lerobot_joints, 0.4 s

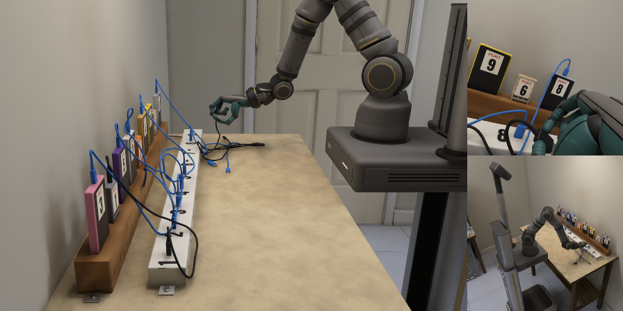R joints 36 30 -4 129 -44 -50 46, 481 -188 915, 54 23 -81, 80 -45 40, 5, tips 15 26 90, 16 51 91, 5 38 52. Torso joints 564. Base. Camera 473 1068 1243, -3 -94 -33, -100 3 1
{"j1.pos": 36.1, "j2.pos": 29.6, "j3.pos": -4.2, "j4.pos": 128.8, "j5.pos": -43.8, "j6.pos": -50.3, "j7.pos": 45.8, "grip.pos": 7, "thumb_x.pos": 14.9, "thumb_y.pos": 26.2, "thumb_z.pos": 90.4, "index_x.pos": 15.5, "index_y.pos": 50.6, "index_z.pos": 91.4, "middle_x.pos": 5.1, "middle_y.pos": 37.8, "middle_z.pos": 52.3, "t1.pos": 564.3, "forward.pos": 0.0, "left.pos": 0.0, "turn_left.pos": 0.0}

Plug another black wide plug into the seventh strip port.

{"j1.pos": 33.9, "j2.pos": 37.6, "j3.pos": 7.3, "j4.pos": 137.7, "j5.pos": -6.6, "j6.pos": -73.3, "j7.pos": 47.9, "grip.pos": 0, "thumb_x.pos": 15.2, "thumb_y.pos": 35.3, "thumb_z.pos": 86.5, "index_x.pos": 16.5, "index_y.pos": 41.6, "index_z.pos": 86.5, "middle_x.pos": 5.1, "middle_y.pos": 37.8, "middle_z.pos": 52.3, "t1.pos": 564.3, "forward.pos": 0.0, "left.pos": -0.2, "turn_left.pos": 0.0}
